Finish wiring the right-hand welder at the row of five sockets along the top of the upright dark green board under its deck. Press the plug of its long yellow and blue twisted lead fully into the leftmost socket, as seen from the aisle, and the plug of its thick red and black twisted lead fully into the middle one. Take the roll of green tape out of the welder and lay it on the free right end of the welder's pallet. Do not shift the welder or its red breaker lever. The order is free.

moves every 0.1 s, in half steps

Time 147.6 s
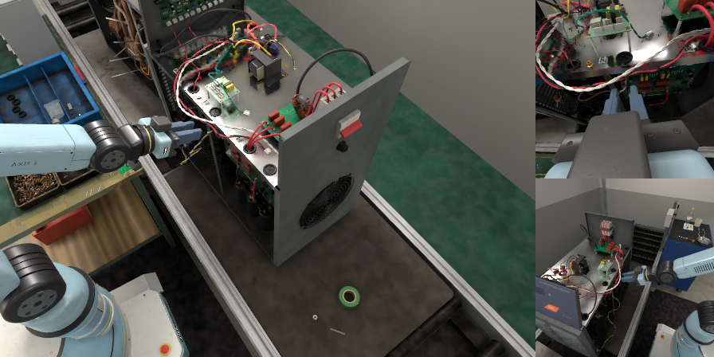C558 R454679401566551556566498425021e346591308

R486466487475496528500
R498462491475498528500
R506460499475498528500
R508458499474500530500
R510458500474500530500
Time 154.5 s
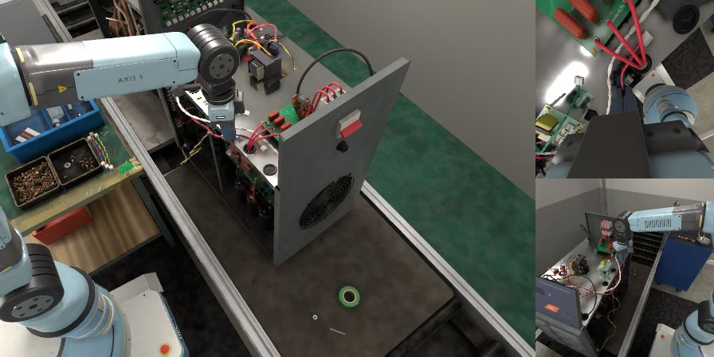C558 R477671390506600499502499400005e380593333

R454498508
R448498509
R448498509
R450492507
R458484507
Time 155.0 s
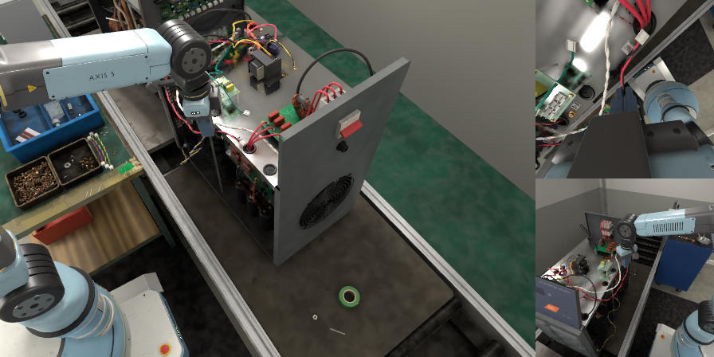C558 R464670392506600499502499400005e372591328

R469468504
R483454503
R502444498
R519444495
R536452490500502500500
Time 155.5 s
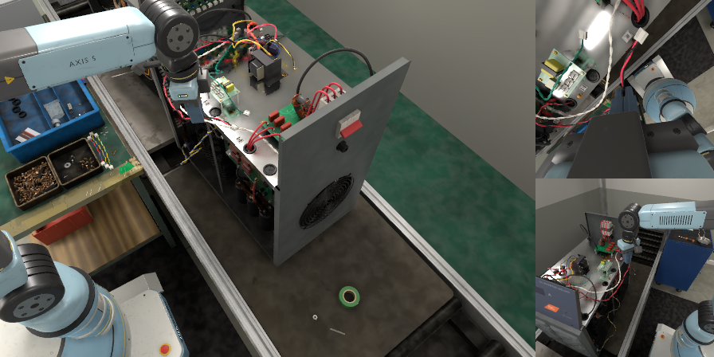C558 R462657393506600500502499400005e369591327

R549464489
R562478483501506496500
R569492478499510494500
R568504474499514492500
R564512473500516490500
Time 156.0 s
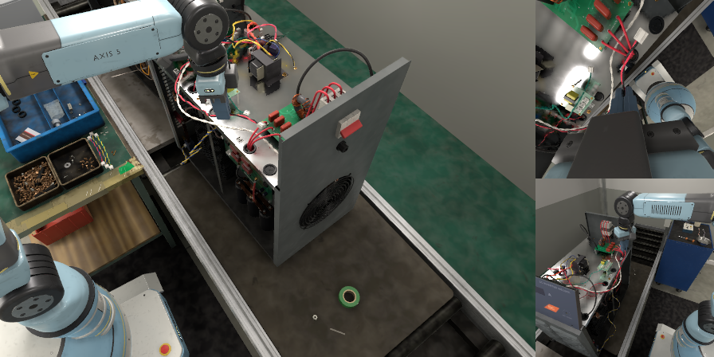C558 R478652388509600499495499400005e377592331

R551516475500514490500
R538524483499512494500
R520532489499506496500
R507534495
R498530498
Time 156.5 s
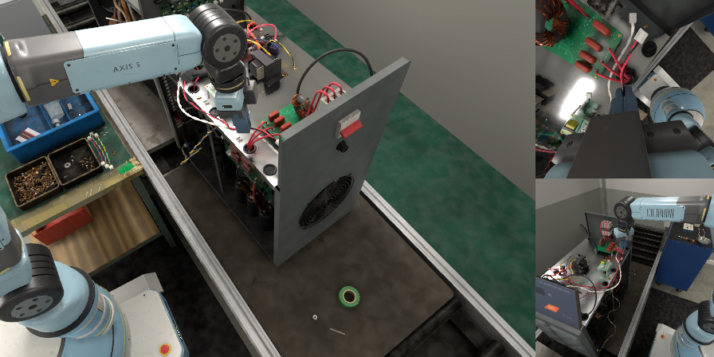C558 R487659384514599497486499401005e381593332

R498528500
R498520500
R498514500500502500500
hold
R500504500
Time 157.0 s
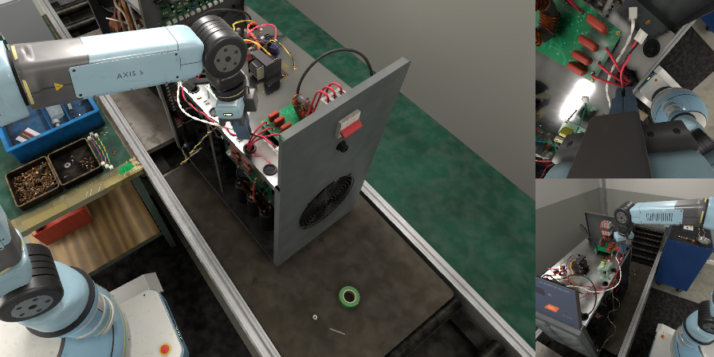C558 R487663384514599497486499401005e381593332

hold
hold
R498500500500500500517
hold
hold
hold
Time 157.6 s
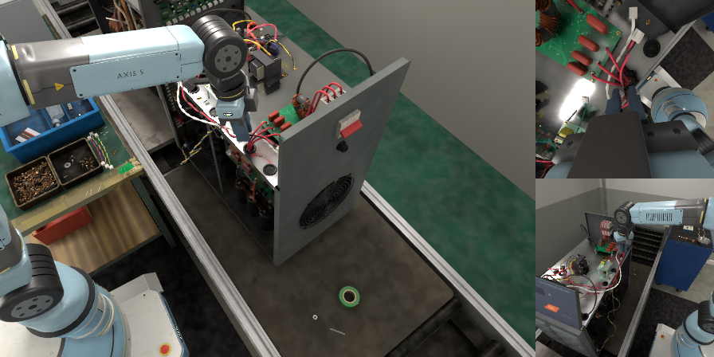C558 R487663384514599497486499401021e381593332

hold
hold
R498496500
R500488498
R505478495500502498500
R512474492500508498512
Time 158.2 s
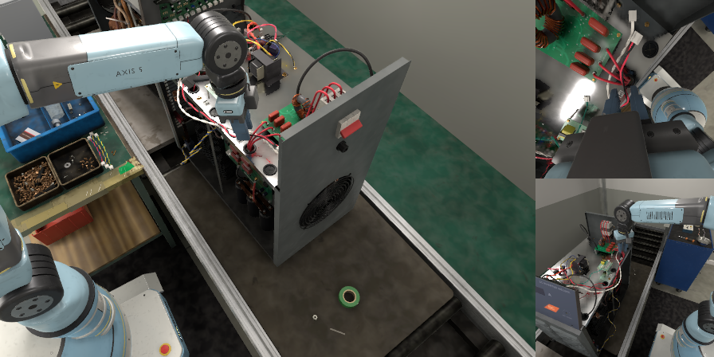C558 R487661383515599497485499401022e381593332

R521470486498516498500
R535470478498522498500
R546474470499530496500
R551478465497534493500
R549482466497532493500
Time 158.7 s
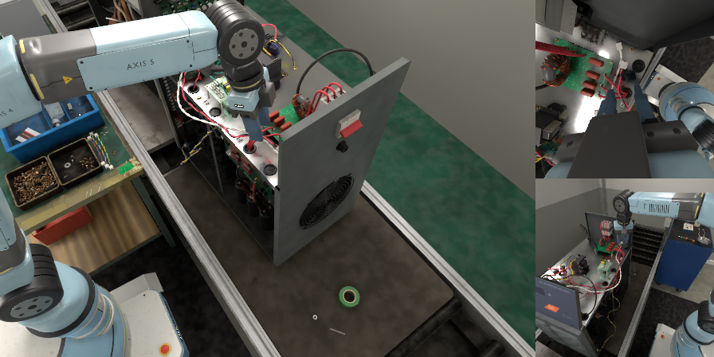C558 R497653377517598492463499407034e387594334

R542486471499528496500
R528490479499522496500
R517494487499514496500
R507498493
hold
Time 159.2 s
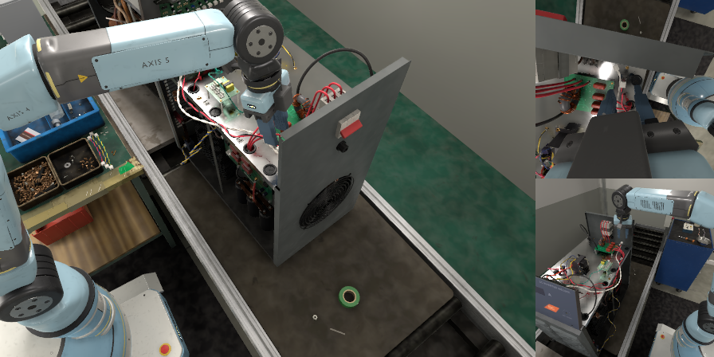C558 R504650373518598488448499415034e391596336

hold
R498500500
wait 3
R498504500498502498494
R498506500497502495500
R498508502492504490500
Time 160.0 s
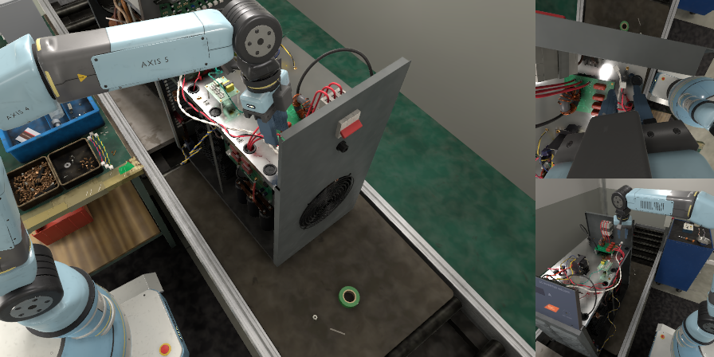C558 R504651373520597487447499415028e391595336

R498512502488508486500
R497516504485510481500
R500516502484510479500
R497518506482512476500
R497518504482512476500
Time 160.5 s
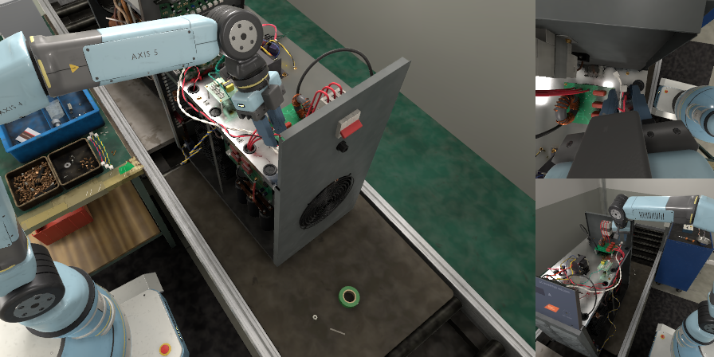C558 R504655374534590472440498420028e386595338

R495516503486510479500
R498512502487508483500
R496508501490506488500
R498508502495504493500
hold
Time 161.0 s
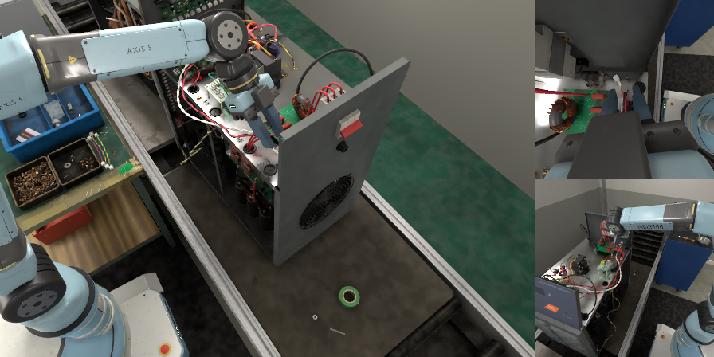C558 R503657374544581460434499425028e384594340

hold
hold
hold
hold
R500502498496502497494
R502504498495504495500
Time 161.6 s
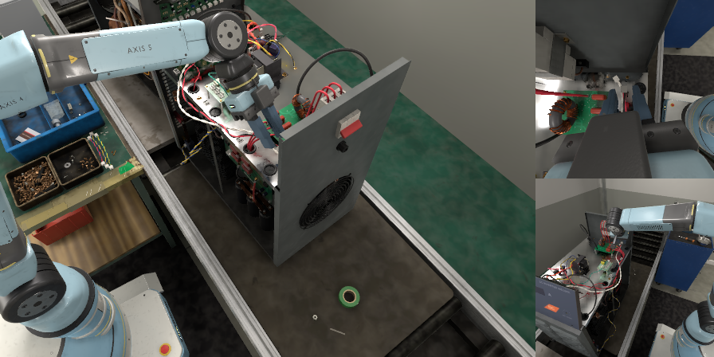C558 R504658374544580459433498426027e385595340

R506508499494506491500
R509510498492510486497
R508514499490510486500
R506518499490510486500
R504518501492508488500
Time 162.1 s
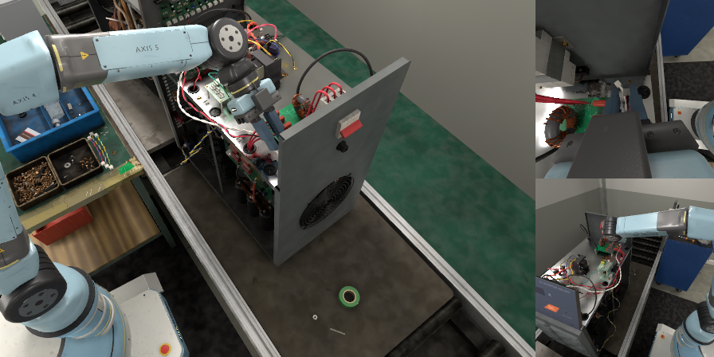C558 R506661374549571449427501431020e387596344

R500516502494506491500
R498514502
R495512503
R495508503
hold
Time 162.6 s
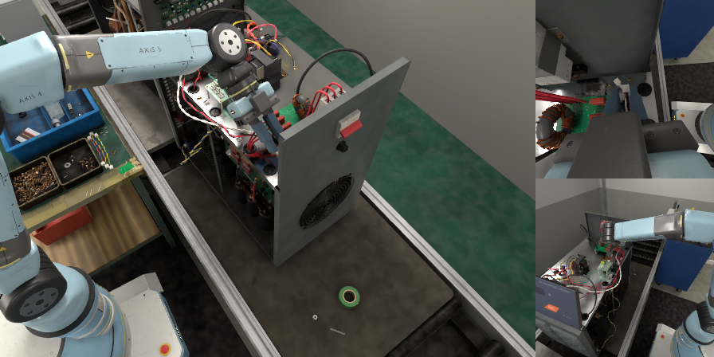C558 R506663375550568447426502433020e387596346

R498502500
hold
hold
hold
hold
R500502500500500500480
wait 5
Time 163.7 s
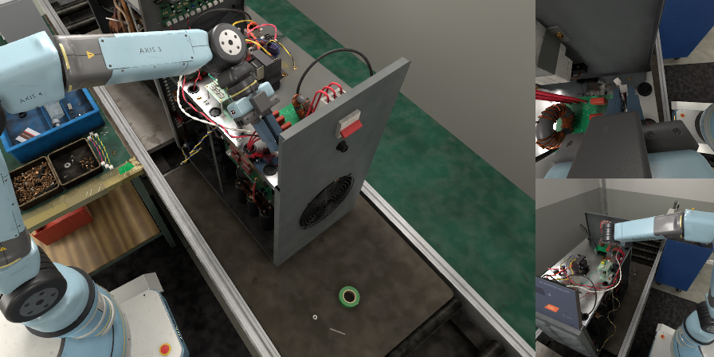C558 R506664375550568447426502433012e387596346

R498496498
R498488498
R494482499502498500500
R490478500502494502500
R482480499503488507500
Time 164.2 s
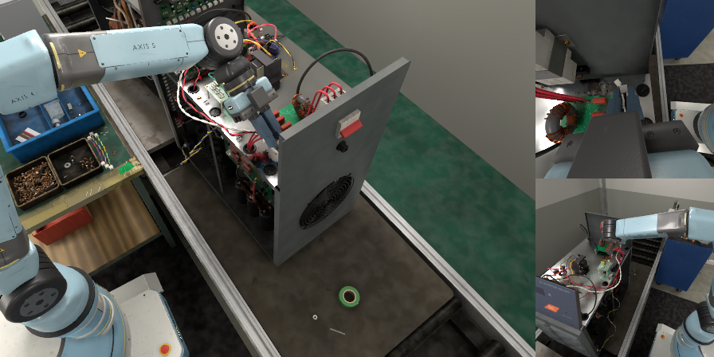C558 R504659375551569449428501431012e386596344

R474486499504482509500
R464496497508476514500
R458504498509472516500
R454508498509470516500
R451510501509468516500
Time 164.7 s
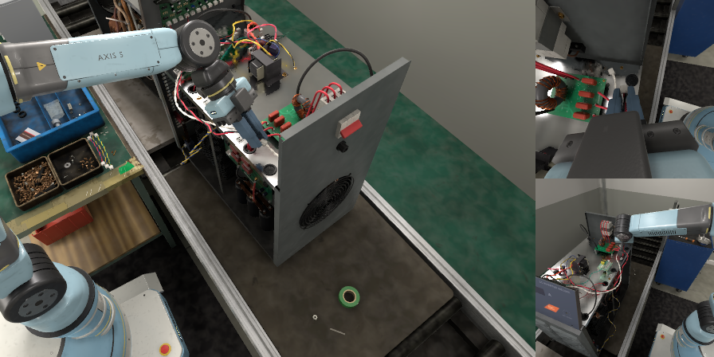C558 R494659375552579466447499415012e376592333

R451514503507468516500
R450518505506466513500
R449524511504466509500
R448530515503466505500
R448538519502464502500
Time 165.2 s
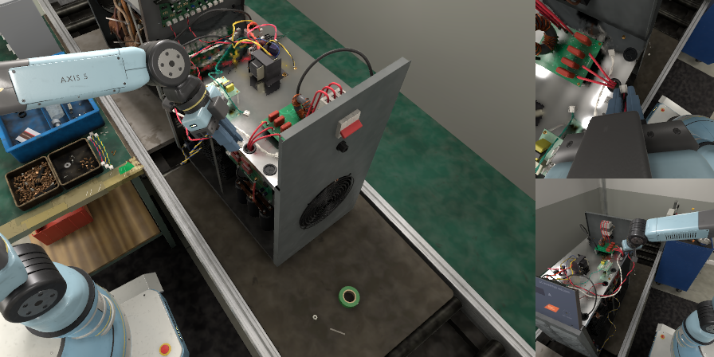C558 R482664377552584484473499404012e364590323

R447540521500462500500
R453540524500464498500
R461540523501464496500
R469542523501464494500
R476542522502464490500
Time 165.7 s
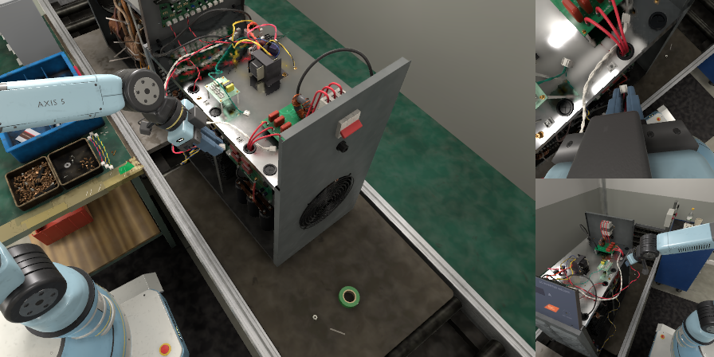C558 R470676384557582505510499400012e356590315

R482544523502466490500
R485542524504466491500
R491538525504464489500
R495532526504464489500
R505526525504466489500
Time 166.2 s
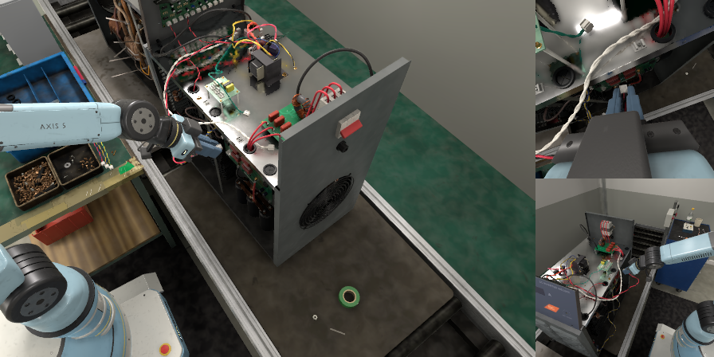C558 R468686391560575526541499409012e356590314

R514518525506466491500
R516512521506470491500
R515508519503476492500
R512506514503482494500
R511504508503488494500
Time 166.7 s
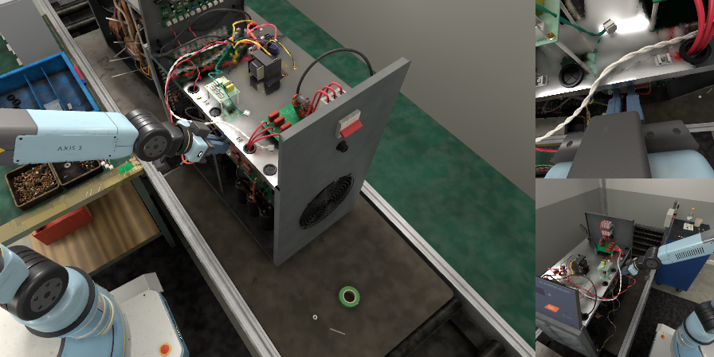C558 R472688396557570543560499420012e361590314

R506502503501494496500
hold
hold
hold
hold
R502502502500498500500
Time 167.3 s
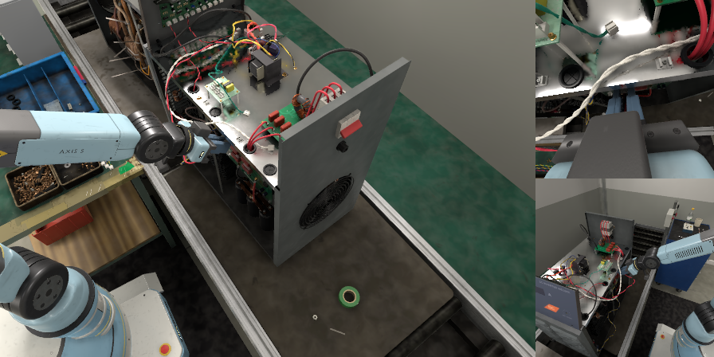C558 R473688396557569543562498421012e362590314

R503502505
R509502508
R513502508502500498500
R513502508
R507502505
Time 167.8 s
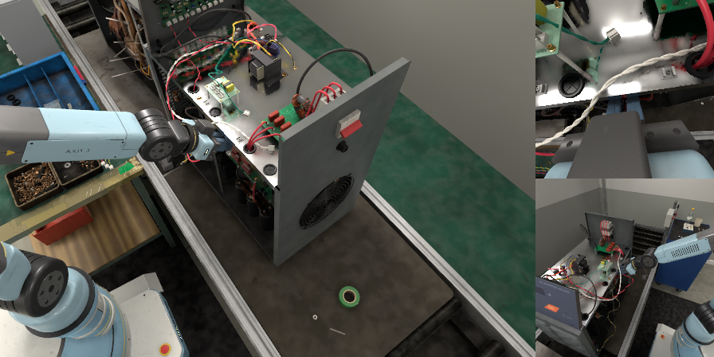C558 R475688398557569545562499422012e365590316

R504502503500500498500
hold
hold
hold
R502504498
hold
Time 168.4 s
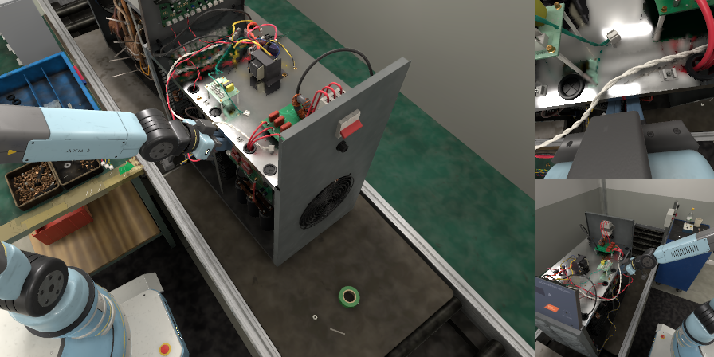C558 R476688398558568545562498422012e365590317

R504504503
hold
R504502503
R500504498
hold
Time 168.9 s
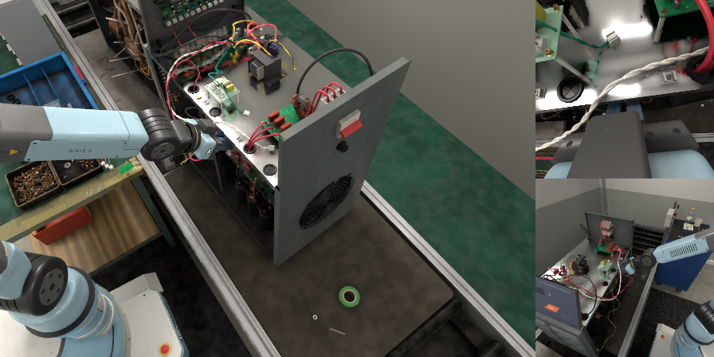C558 R476688399558568545562498422012e365590317

hold
hold
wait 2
R502504500
hold
R504504503
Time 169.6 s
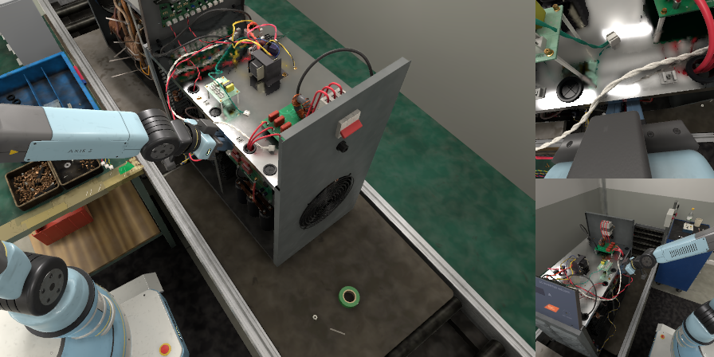C558 R476688399558568545562498422012e366590317

R505504505
R507504505
hold
R505504505
hold
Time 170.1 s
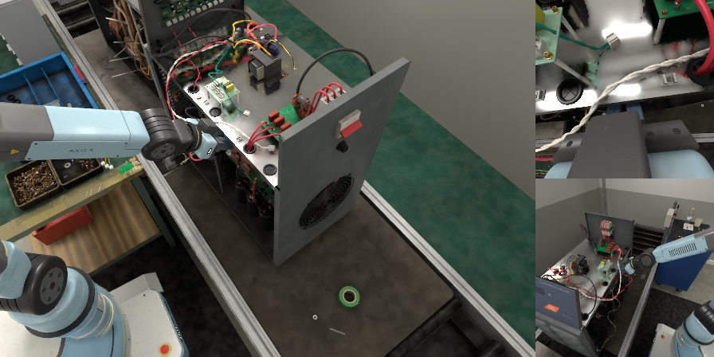C558 R477688399558568545562499422012e366590318

hold
R507504505
R509502508
R511502508
R510502510
R512502510
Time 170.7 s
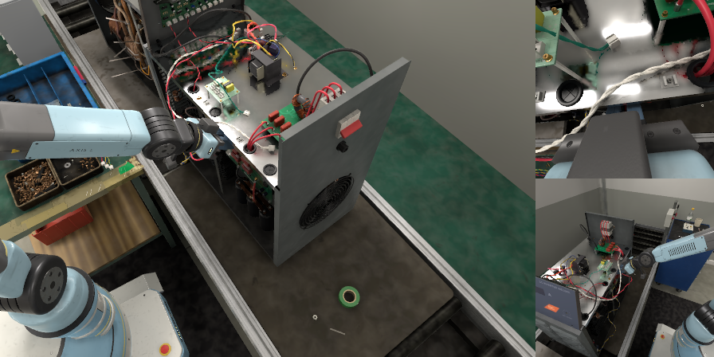C558 R477688399557569545562499422012e366590319

R512502510
R512502510
hold
hold
R510502510498500500500
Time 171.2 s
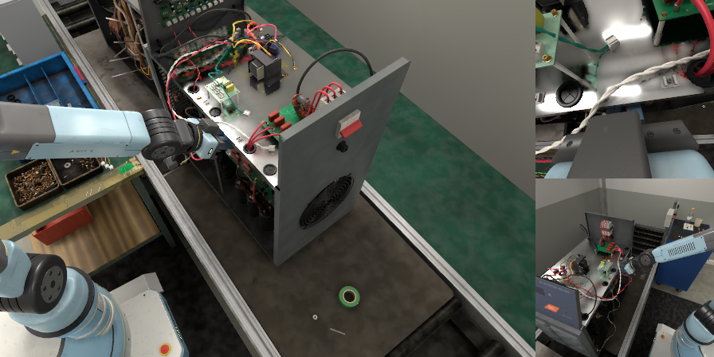C558 R477688400559567545562499421012e366590319

R510502510500500498500
R510502510501500496500
R510502510503500494500
R510502510503500494500
R508502510503500494500
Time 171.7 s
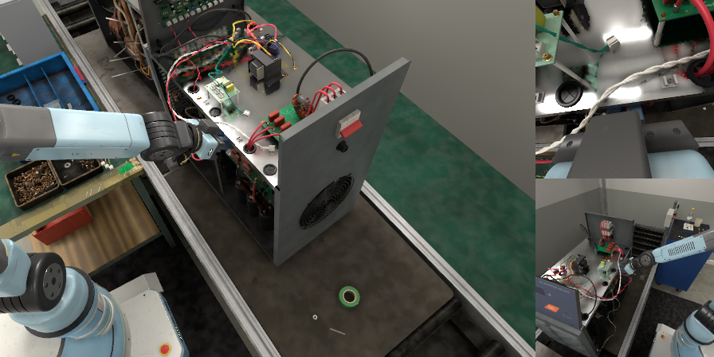C558 R478688400560565546562499421012e367590318

hold
hold
R509502508
hold
hold
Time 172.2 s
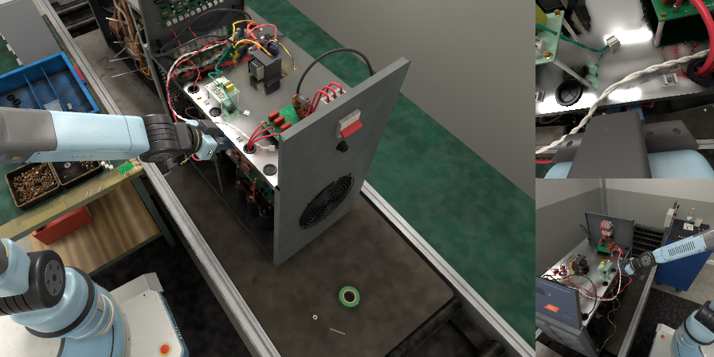C558 R478688400561564547562499422012e368590317

R505502505
R502502502
R496502499
R494502497
R492502497
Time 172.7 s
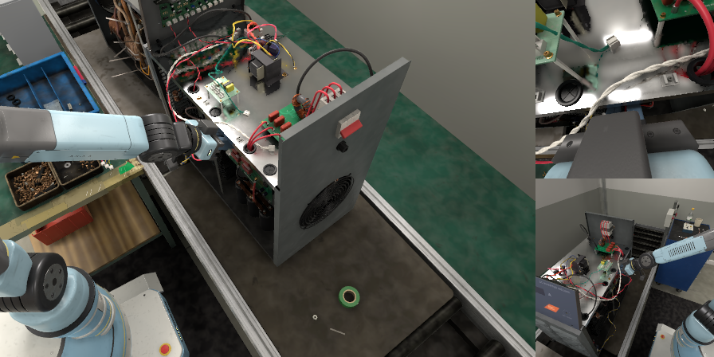C558 R478688400561564547561498421012e367590317

hold
hold
hold
R498502500500500500500
hold
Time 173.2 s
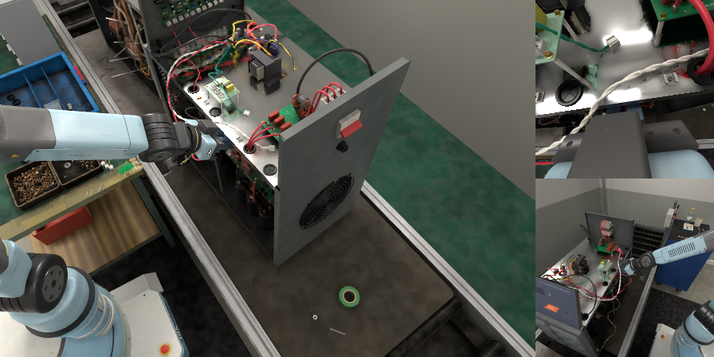C558 R478688400562564546561498421012e366590318

hold
hold
R500502500500500500500
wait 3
R500502500500500500513
hold
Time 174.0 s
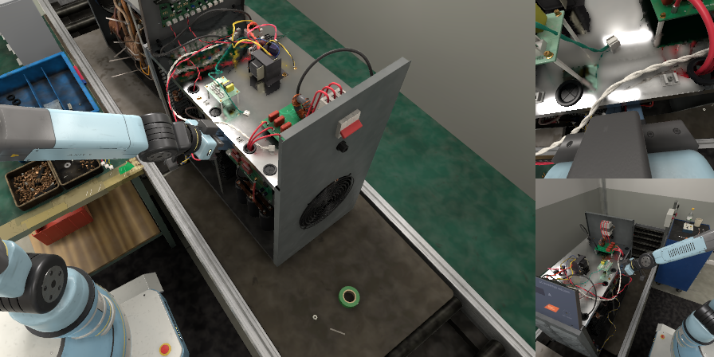C558 R478688400562564546561498421013e366590318

hold
hold
hold
hold
R495502495500498500500
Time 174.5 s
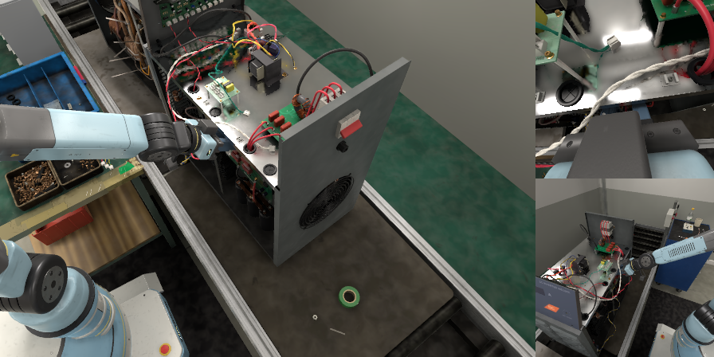C558 R478688400562564546561498421025e366590318

R489500492
R486500489
R488500490
R488498490
R488496490497500504500
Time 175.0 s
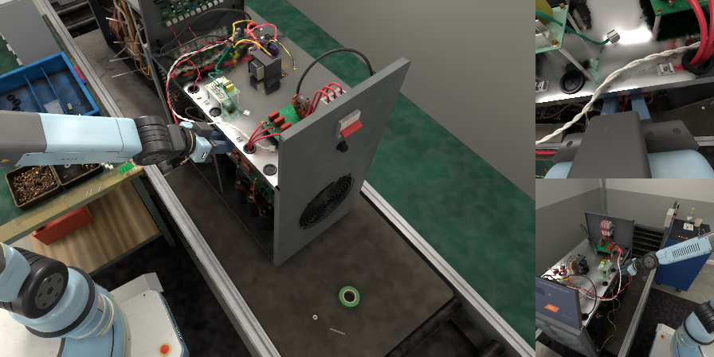C558 R474687398561564547562498421025e363590315

R488494488497500506500
R488494488497500506500
R484490487497500506500
R479482480494500511500
R475470471489502518500
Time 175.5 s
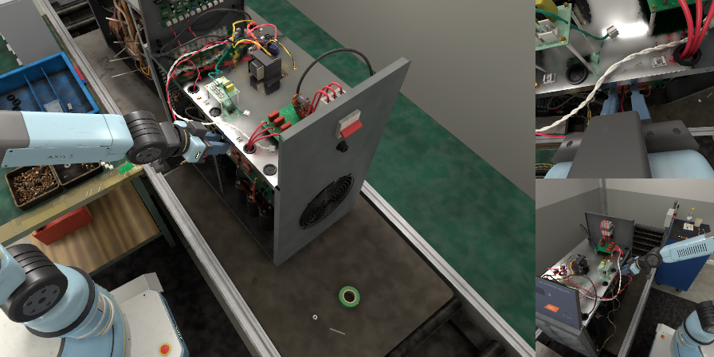C558 R471684394557569544562499421025e357590313

R478462463483502523500
R484454456481500527500
R489450451481500527500
R495446450481500527500
R500452453482500523500
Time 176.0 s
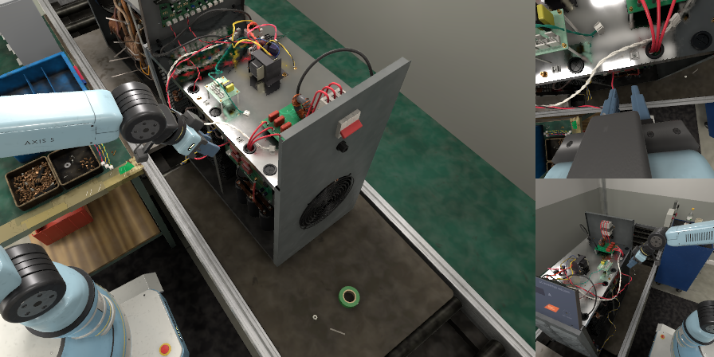C558 R467672382540587531561500421025e352590310

R503462460484500519500
R502474470489500514500
R501484482494500509500
R499492492497500506500
hold
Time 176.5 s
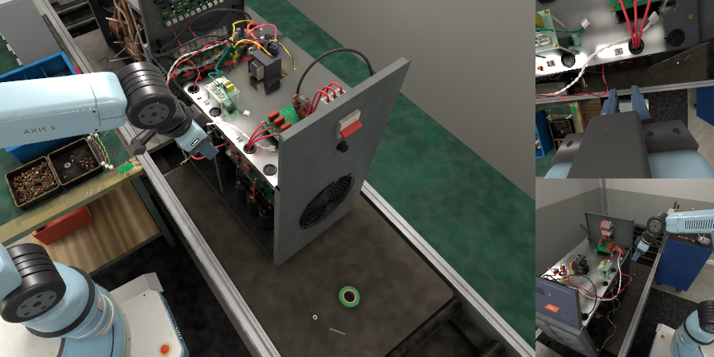C558 R467665376529593523561500421025e353590311

hold
hold
hold
hold
hold
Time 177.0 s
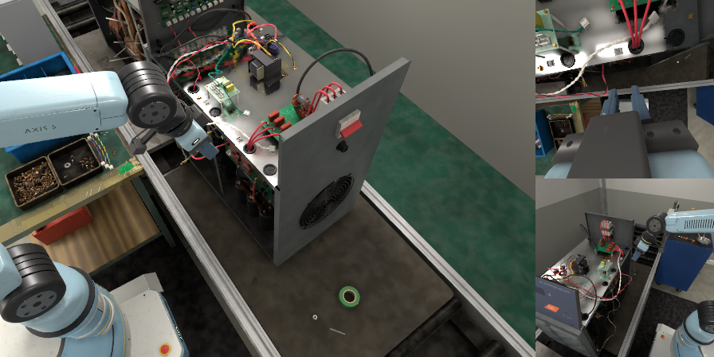C558 R467665375529593523561500421025e353590312

hold
hold
hold
hold
hold
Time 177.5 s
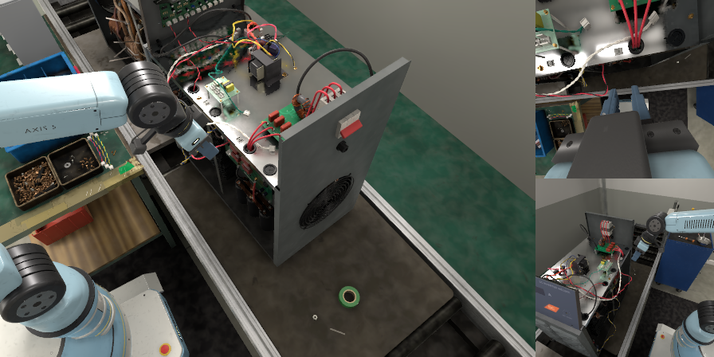C558 R467665375529593523561500421025e353590312

done
